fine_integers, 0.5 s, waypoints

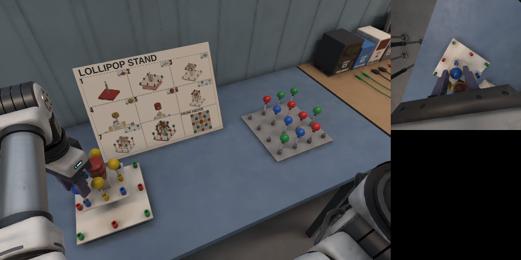R 681 298 174, -4 1 -100, 88 48 -4, 35. Base. Camera 299 259 636, 56 -42 -72, -61 -79 -2
68111,29834,17375,-15838,-26635,242,3463,0,0,0

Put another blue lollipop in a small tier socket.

67341,25514,22280,-16403,-26302,209,3464,-12,4,-1
